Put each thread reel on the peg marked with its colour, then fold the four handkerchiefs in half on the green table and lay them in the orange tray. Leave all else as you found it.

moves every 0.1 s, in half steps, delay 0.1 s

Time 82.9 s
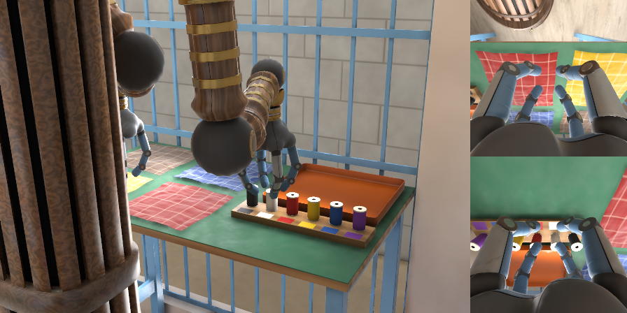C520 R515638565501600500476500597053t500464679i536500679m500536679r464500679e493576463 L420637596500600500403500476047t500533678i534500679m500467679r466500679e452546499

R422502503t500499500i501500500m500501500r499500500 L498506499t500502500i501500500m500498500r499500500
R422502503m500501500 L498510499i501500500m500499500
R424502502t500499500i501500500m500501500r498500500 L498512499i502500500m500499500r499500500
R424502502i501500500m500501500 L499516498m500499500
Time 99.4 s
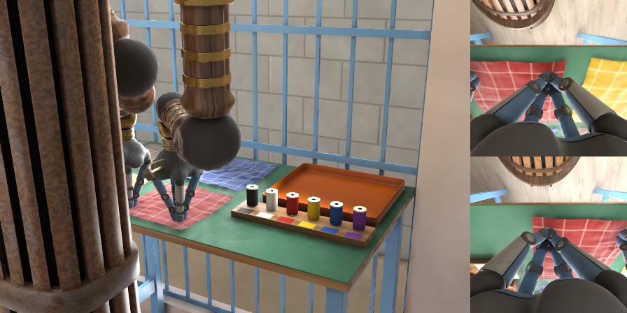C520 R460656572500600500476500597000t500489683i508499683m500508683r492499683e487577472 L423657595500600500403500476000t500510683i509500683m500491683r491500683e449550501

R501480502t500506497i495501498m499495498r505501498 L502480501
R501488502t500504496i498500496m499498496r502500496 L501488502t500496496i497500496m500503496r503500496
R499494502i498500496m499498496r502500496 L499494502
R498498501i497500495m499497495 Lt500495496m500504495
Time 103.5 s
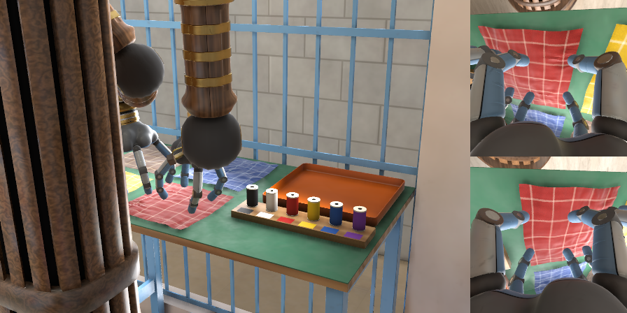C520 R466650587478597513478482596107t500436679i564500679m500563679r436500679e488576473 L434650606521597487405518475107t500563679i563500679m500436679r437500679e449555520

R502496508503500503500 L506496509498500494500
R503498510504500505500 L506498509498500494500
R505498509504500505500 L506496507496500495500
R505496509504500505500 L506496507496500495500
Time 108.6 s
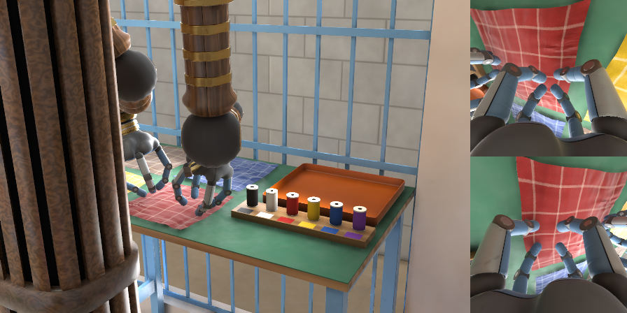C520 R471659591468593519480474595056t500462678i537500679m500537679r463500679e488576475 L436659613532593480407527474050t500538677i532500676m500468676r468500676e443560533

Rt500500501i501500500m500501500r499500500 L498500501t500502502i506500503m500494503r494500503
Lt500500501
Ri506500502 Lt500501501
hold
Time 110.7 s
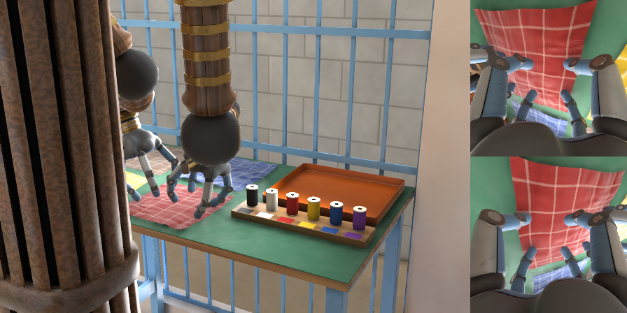C520 R469657593468593519480474595097t500439679i556500679m500556679r444500679e487576476 L439657612532593480407527474088t500554679i555500679m500446679r446500679e445558531

R496498499t500495500i504500500r496500500 L501498498t500506500i506500500m500494500r494500500
R496498501t500494500i504500500m500504500r495500500 L503498497t500502500i502500500m500498500r498500500
R496498501t500495500i504500500m500504500 L503496497t500506500i506500500m500494500r494500500
R496498501r497500500
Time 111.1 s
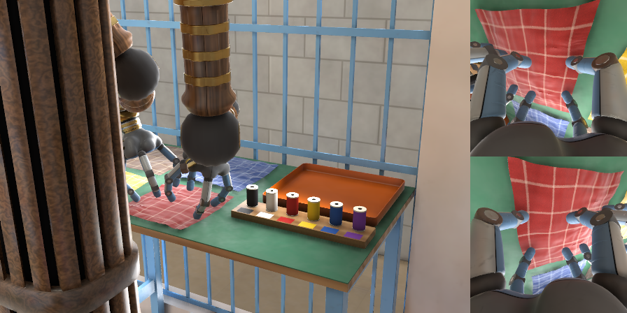C520 R468657593468593519480474595107t500434679i561500679m500561679r439500679e487576477 L440657611532593480407527474099t500559679i559500679m500441679r441500679e445558530

R496500499t500499500 L499500496
R498502499 L499502496
R498504499t500501501 L499502498
Rt500502501 L498504501
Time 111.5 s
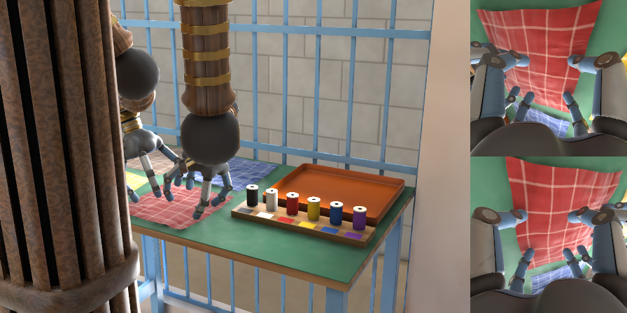C520 R468657593468593518480475595111t500433678i563500679m500563679r437500679e487576477 L440657611532593480407527474106t500563679i563500679m500437679r437500679e445558530

R498506501t500502501
Rt500502500 L500504500
R498506501t500501500i498500500m500498500r501500500 Lr499501500
Rt500504499i493500499m500493499r506500499 L499504498
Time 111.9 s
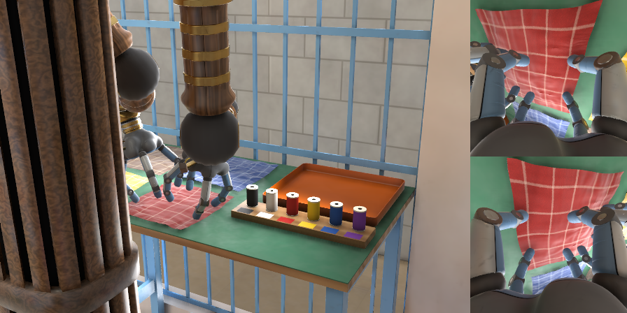C520 R468657593469593517480476595109t500434679i563500679m500563679r437501679e487576478 L440657611531593481407526473106t500563679i563500679m500437679r438499679e445558530

Rt500508499i489500498m500488498r511499498
R498506501505500503500t500505500i494500499m500494499r507499499 Lr498502500
R497504503t500501501i506500501m500507501r494500501 L500504500499500498500
Lt500502501e504498507
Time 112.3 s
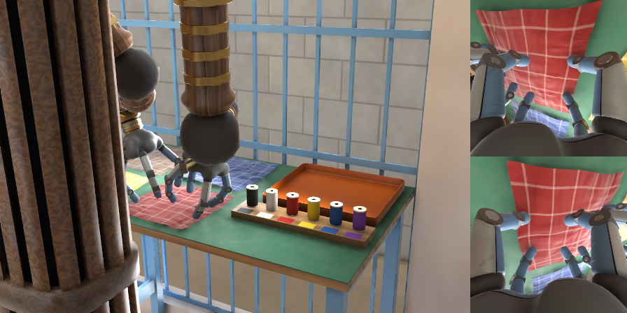C520 R468657593468593517480475595101t500438678i558500678m500559679r441500678e487576477 L440657611531593480407525473106t500563679i563500679m500437679r438499678e445558530

Rt500498501i507500501r493500501
Rt500498501r495500501
Rt500501501i499500500m500498500r499500501 L498504499t500499501i498500500m500502500r501501501
R500504500t500503500i494500499m500493499r505500500 Lt500495499i492500498m500509498r507501499
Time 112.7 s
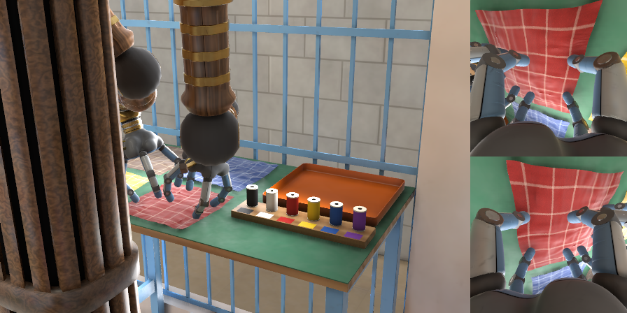C520 R468657593468593518480475595106t500438679i562500679m500563679r440500678e487576477 L440657611531593480407525473105t500562679i563500679m500437679r438499679e446558531

R500506500t500509499i486500498m500485497r513500498 L496504501t500488497i482500496m500518496r517501497
R502506499t500518495i474500493m500474493r526500493 Lt500479495i471500492m500529492r530501492
R502506501t500527493i466500489m500467489r533500489 L496502501t500476493i469500490m500531490r532500490
R501502498t500497502i508500503m500508503r491500503 L496502499t500506503i510500504m500490504r490500504
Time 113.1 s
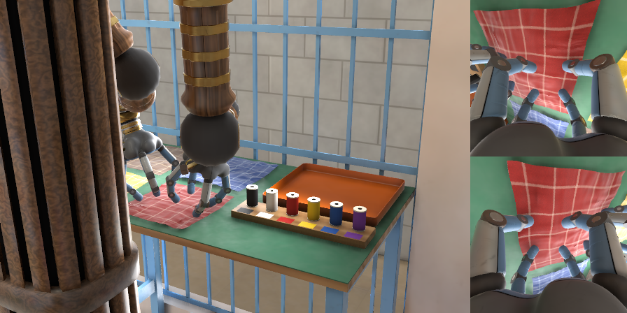C520 R469658593468593518480474595061t500456674i537500673m500537673r464500673e487576477 L439658612532593480407526473056t500541674i535500672m500465672r465500672e445558531

R503498495t500491504i517500506m500517506r483500506 L496500499t500512505i519500507m500481507r481500507
R503498495t500489504 L496500499
R503502495t500498502i504500502m500504502r496500502 L496500499t500502501i504500501m500496501r496500501
R503504495t500498501i499500500m500499500 L496502501t500502501
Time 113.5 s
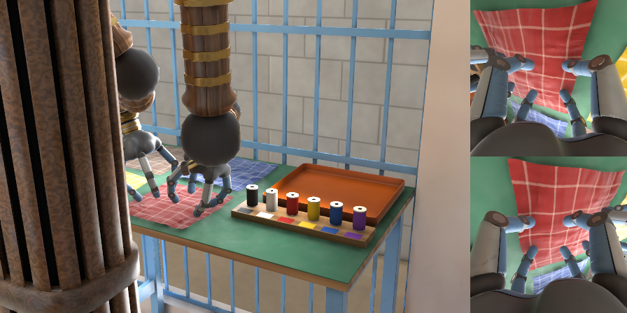C520 R469658593468593519480473594082t500451678i553500679m500552679r450501678e487576476 L439658612532593480407526473082t500550678i552500678m500448679r449500678e445558532

R505504495t500504499i489500497m500489497r509499498 L494504502t500498500i495500499m500505499r505500499
R505506495t500513496i477500493m500477493r521499493 L494504502t500490497i483500495m500517495r517501495
Rt500520493i469500488m500469488r531499488 Lt500481494i471500490m500529490r529501490
R501502498t500521493i471500488m500471488r529500488 L497502503t500477491i468500486m500533486r532500486
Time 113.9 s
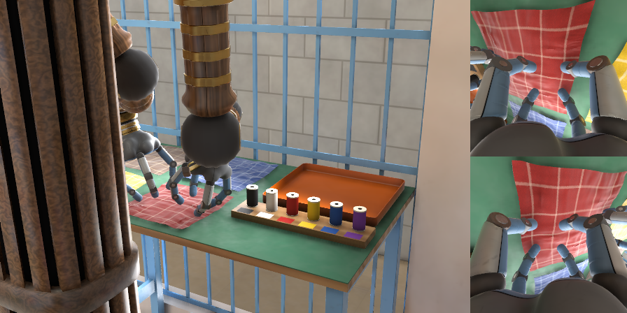C520 R470659592468593519480474594038t500468673i526500670m500526670r475500670e488576476 L438659612532593480407526473044t500534674i530500672m500470672r471500672e444559532

R503500497t500512497i485500495m500485495r515500495 Lt500485495i480500492m500520492r520500492
R503500497t500486508i522500511m500522511r478500511 L496500499t500513507i518500510m500481510r480500510
R503500497t500484509i524500513m500524513r475500513 L496500499t500516509i523500513m500477513r476500513
L496500501
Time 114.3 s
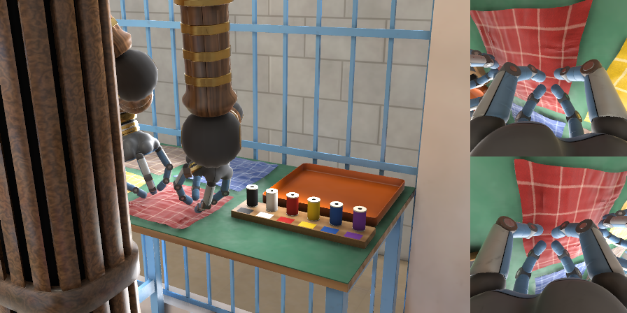C520 R471659592468593519480473594051t500464677i534500677m500534677r466500677e488576475 L437659613532593480407526473052t500537677i534500677m500465677r466500677e444559533

R503502495t500497502i504500502m500504502r496500502 L496500501t500501502i504500502m500496502r496500502
Rt500500501i496500499m500496499r504500499 L494502502t500499500i495500499m500504499r504500499
R505504495t500503499i490500497m500490497r509499497 Lt500494498i486500495m500514495r513500496
Rt500503499 L496502501t500490495i480500492m500520492r519501492
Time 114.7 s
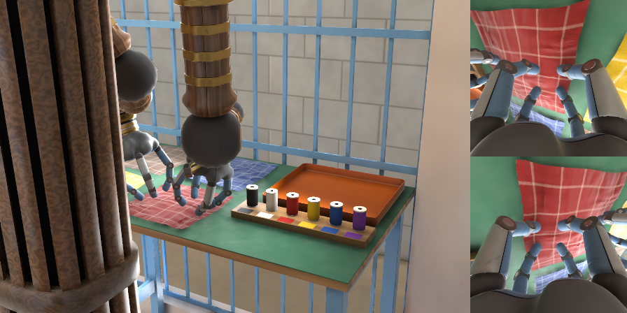C520 R471659591468593519480474594049t500466677i535500678m500535678r466500677e488576475 L436659613532593480407526473050t500535677i534500677m500466677r466500677e443559533

Rt500495502i503500501m500503501r496500502 Lt500503502i504500502m500496502r496500502
Rt500493503 L499500498
Rt500492503
Rt500491503i504500501m500504501r494500501 L499498496t500506502i507500501m500493501r493500501
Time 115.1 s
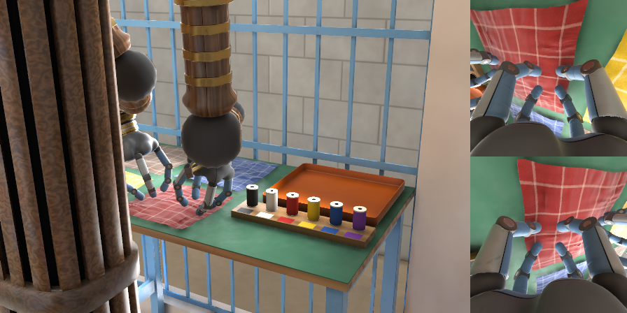C520 R471659591468593519480474594052t500466677i537500678m500537678r465500678e488576475 L436659614532593480407526473051t500534677i536500678m500464679r465500678e443560533

R499496498t500490503r494500501 L499494496t500507502r495500501
R498490499t500489503i503500500m500503500r493500501 L501488498t500508502r495500501
R497492497t500489502i503500500m500503500 L501490498t500508501i503500500m500497500r496500500
R496496499i503500500m500503500 L501494496t500503500m500497500
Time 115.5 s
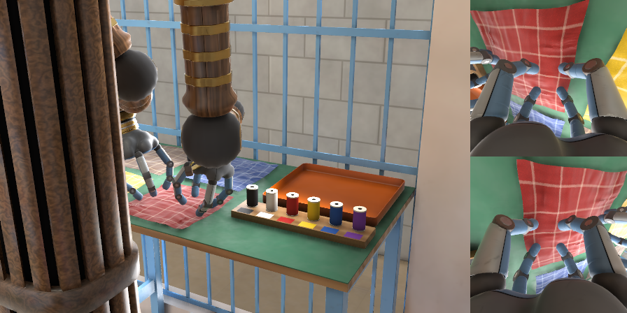C520 R471658591468593519480474594067t500454680i541500679m500541679r458500679e488577475 L437658613532593480407526473065t500544680i541500678m500459679r459500679e444559533

Rt500496500i504500500m500504500r497500500 L503498495t500502499i504500500m500496500r496500500
R496498501t500497499i504500500m500504500 L503498497i504500500m500496500
R496498501t500496499i505500500m500505500r496500500 L501498498t500502499i505500500m500496500r496500500
R496498501t500499499 L501498498t500502500m500497500
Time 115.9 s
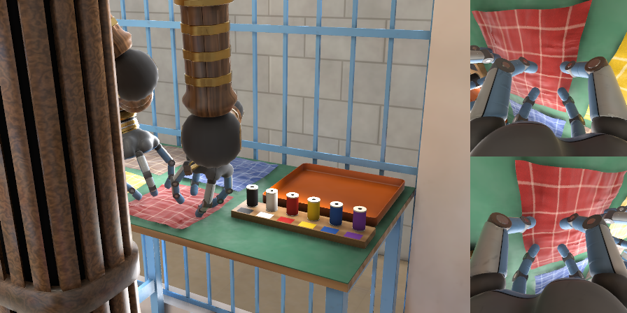C520 R471657592468593519480474594076t500450679i546500679m500546679r454500679e488576475 L437657613532593480407526473071t500546678i545500678m500455679r455500679e444559532

R496498499i504500500m500504500r496500500 L503498495t500504500i504500500m500496500r496500500
R496496499t500500499i504500500m500504500r496500500 L503496495i503500500m500496500r496500500
R496496499t500498500i504500500m500504500r495500500 Lt500504500i505500500m500495500r495500500
R496498501i503500500m500503500 L501498498i503500500
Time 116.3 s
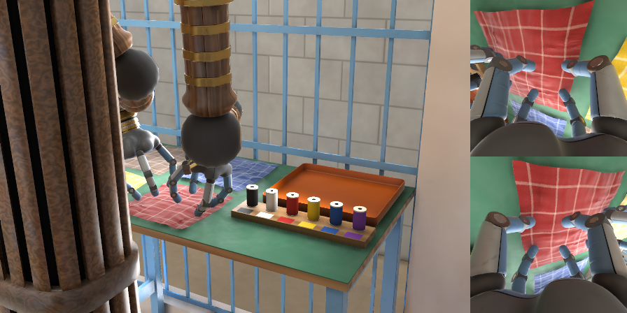C520 R470657592468593519480474594081t500450678i550500679m500550679r450500679e488576475 L438657612532593480407526473079t500549679i549500678m500451679r451500679e445559532

R496498501t500497500i504500500m500504500r496500499 L503498497t500504500i505500500m500496500r496500500
R496498501r497500500 L503498497i503500500
R496498501t500496500i505500500m500505500r496500500 L501498498t500505500i505500500m500495500r496500500
R496498499i503500500m500503500 L501498496t500503500i503500500m500497500
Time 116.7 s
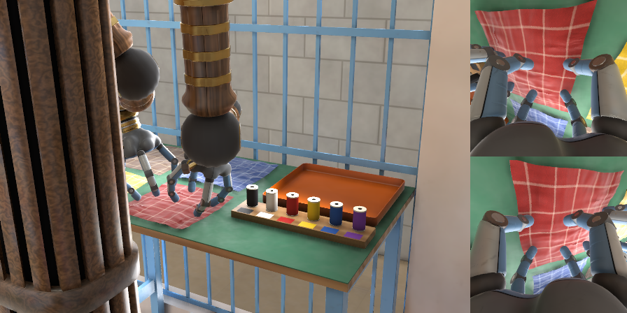C520 R469657593468593519480474594088t500446679i554500679m500554679r446500679e487576476 L439657612532593480407526473088t500554679i554500679m500446679r446500679e445558531

R496498499t500495500i505500500m500505500r495500500 L501496496t500505500i505500500m500495500r495500500
R496498499t500497500i502500500m500503500r497500500 L503496497t500503500i503500500m500497500
R496496501t500496500i505500500m500505500r495500500 Lt500504500i505500500m500495500r495500500
Ri503500500m500503500r497500500 L501498498i503500500m500497500
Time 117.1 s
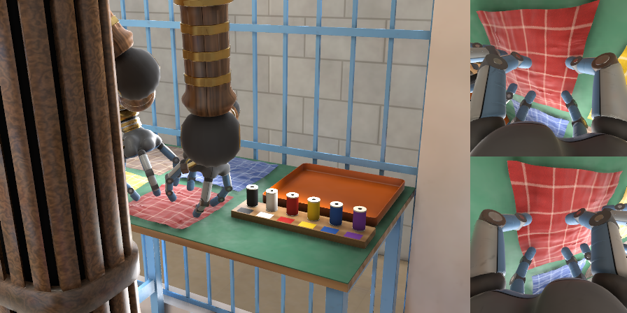C520 R469657593468593519480474594098t500441679i558500679m500558679r442500679e487576476 L439656612532593480407526473098t500559679i559500679m500442679r441500679e446558531

R496498501t500495500i505500500m500505500r495500500 L501498496t500504500i505500500m500495500r495500500
L501498496
R498500499 L501500498
R498502499 L499502498t500501500
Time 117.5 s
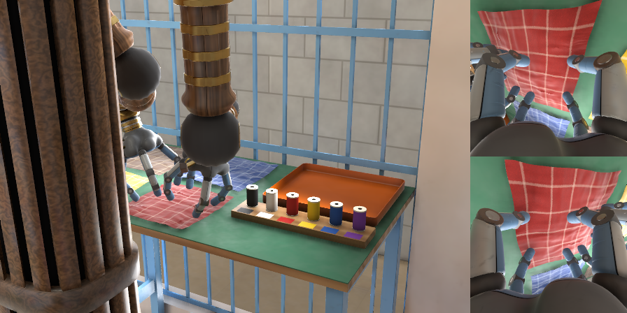C520 R468656593468593519480474594106t500437679i562500679m500563679r437500679e487576476 L440656611532593480407526473105t500562679i563500679m500437679r437500679e446558530

R498504499 L498504499
R499506498 L498506499
R499506498 L499506498
R499508498t500502500i498500500m500498500r502500500 L499506498t500498500i498500500m500502500r502501500
